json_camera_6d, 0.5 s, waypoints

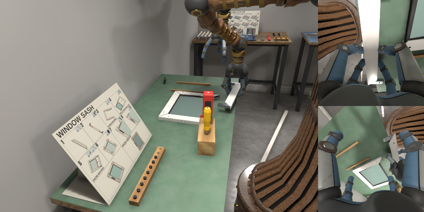R 384 -313 1475, 6 89 45, -8 46 -89, 195, tips 0 -109 179, 110 0 179, 0 109 179, -110 0 179. L 443 -82 1398, 6 89 46, -96 17 -22, 48, tips 0 35 178, 34 -4 177, 3 -32 177, -35 4 176. Base. Camera 653, -6 -89 -46
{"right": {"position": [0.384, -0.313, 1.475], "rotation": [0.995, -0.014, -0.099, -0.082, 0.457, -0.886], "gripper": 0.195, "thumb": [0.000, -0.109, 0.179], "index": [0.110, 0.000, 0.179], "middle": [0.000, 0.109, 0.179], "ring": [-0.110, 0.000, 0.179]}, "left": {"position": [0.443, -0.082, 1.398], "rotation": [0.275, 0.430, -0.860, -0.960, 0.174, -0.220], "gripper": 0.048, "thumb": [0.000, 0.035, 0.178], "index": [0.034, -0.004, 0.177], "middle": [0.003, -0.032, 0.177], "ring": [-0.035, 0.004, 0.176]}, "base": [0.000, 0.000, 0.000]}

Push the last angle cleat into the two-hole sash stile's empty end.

{"right": {"position": [0.384, -0.313, 1.475], "rotation": [0.995, -0.013, -0.099, -0.082, 0.456, -0.886], "gripper": 0.195, "thumb": [0.000, -0.109, 0.179], "index": [0.110, 0.000, 0.179], "middle": [0.000, 0.110, 0.178], "ring": [-0.110, 0.000, 0.179]}, "left": {"position": [0.443, -0.083, 1.398], "rotation": [0.275, 0.426, -0.862, -0.959, 0.179, -0.218], "gripper": 0.033, "thumb": [0.002, 0.021, 0.172], "index": [0.016, 0.011, 0.169], "middle": [-0.012, -0.014, 0.168], "ring": [-0.020, -0.011, 0.169]}, "base": [0.001, 0.006, 0.008]}
